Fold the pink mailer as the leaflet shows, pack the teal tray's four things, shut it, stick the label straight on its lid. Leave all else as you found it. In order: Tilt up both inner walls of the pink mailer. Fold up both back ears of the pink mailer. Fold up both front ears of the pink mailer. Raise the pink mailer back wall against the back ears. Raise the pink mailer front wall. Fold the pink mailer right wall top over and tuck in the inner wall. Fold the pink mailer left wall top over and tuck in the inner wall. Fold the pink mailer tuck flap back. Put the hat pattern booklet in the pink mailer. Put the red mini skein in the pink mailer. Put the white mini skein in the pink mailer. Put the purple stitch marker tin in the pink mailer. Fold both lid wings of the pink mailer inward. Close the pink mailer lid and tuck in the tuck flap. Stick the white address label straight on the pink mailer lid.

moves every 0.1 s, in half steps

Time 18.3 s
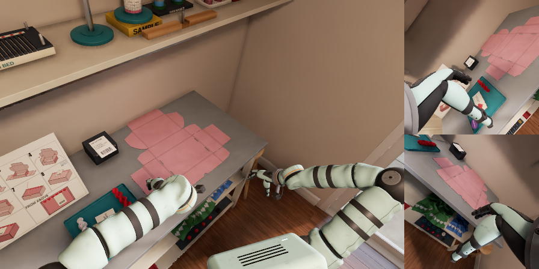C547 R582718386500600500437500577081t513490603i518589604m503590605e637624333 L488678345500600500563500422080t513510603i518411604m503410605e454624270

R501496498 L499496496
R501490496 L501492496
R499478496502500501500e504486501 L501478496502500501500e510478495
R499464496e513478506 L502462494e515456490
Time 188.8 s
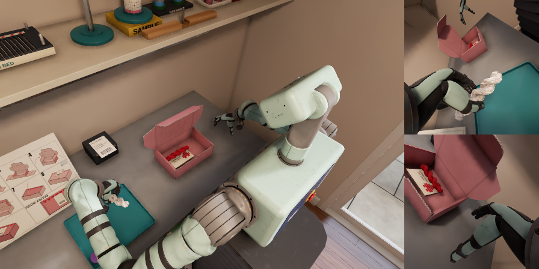C547 R551722467500600500418500557081t513489603i518589604m503590605e640700442 L442722369499600499465498406029t513483605i518441605m503441606e475695294

L583496586503452500500e535542530
L582498585501454499500e534540540
L582498585503454500500e536540553
L582496585503454500500e539542564
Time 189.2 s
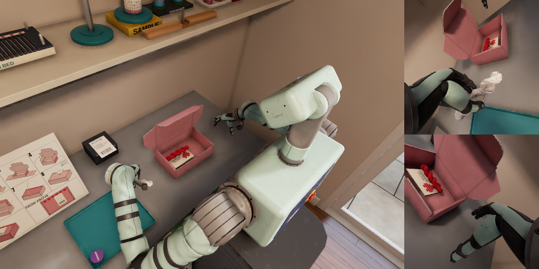C547 R551722467500600500418500557081t513489603i518589604m503590605e640700442 L460722388500600499500499400029t513483605i518441605m503441606e483704302

L583496584503454500500e543538576
L583498584501454499500e549534585
L582498585501456499500e558530593
L580498584501458501500e564522596
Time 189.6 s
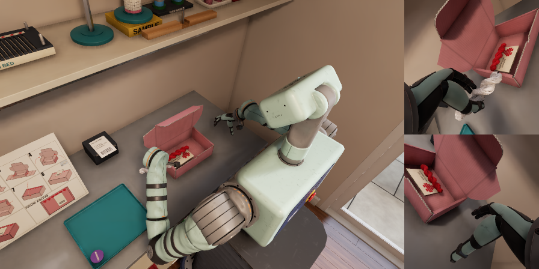C547 R551722468500600500418500557081t513489603i518589604m503590605e640700442 L476722404500600499530499405029t513483605i518441605m503441606e494712321

L582498582501460501500e540504589
L582500582500464500500e504482583
L579502582500468500500e489470585
L579504582503470500500e492462591
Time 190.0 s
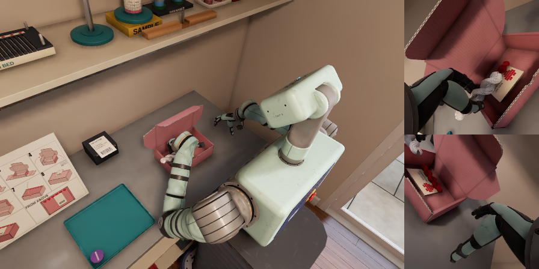C547 R551722468500600500418500557081t513489603i518589604m503590605e640700442 L496723426500600499559499419029t513483605i518441605m503441606e498710340

L575504575503474500500e496458589
L544500544501486499500e498470555
L513498512e498488517
Le497498500
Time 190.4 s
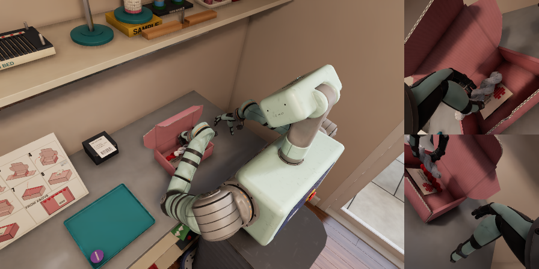C547 R552722468500600500418500557081t513489603i518589604m503590605e640700442 L506724437499600499568500427029t513483605i518441605m503441606e498704353

L497498494501500499500
L498502496
L496516499
L493534499
